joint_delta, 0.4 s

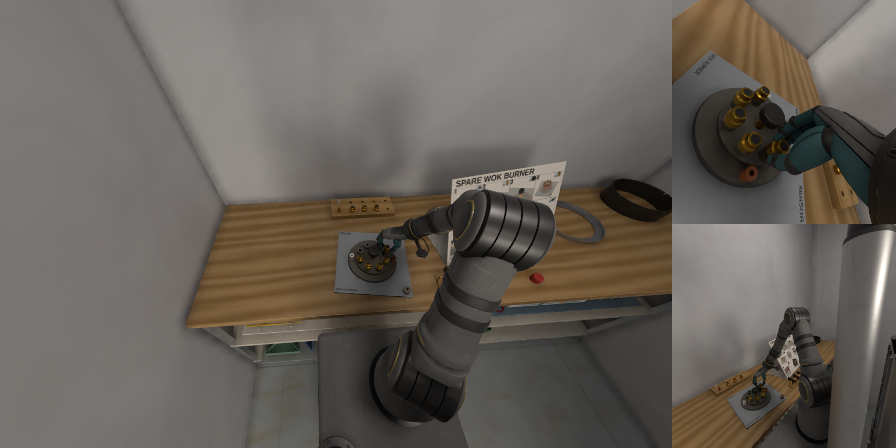R joints 31 25 7 117 51 47 -122, 431 -51 63, 0 1 -100, 53 85 1, 16, tips 13 25 105, 21 53 105, 5 53 105. Torso joints 526. Base. Camera 17 153 694, 65 -5 -76, -7 -100 0

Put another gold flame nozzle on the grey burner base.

R503517504501509487483485t502516495i499492497m501492497 B500500500
